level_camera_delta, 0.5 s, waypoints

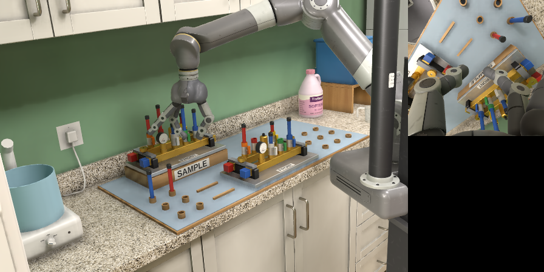R -77 416 1309, -5 100 1, -98 -5 17, 27, tips 0 -26 176, 30 125 157, 0 24 178, -30 125 157. Camera 1502, -3 31 95, 100 9 0

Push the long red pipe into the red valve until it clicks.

R422544464500499500499t500500500i500499500m500500500r500501500
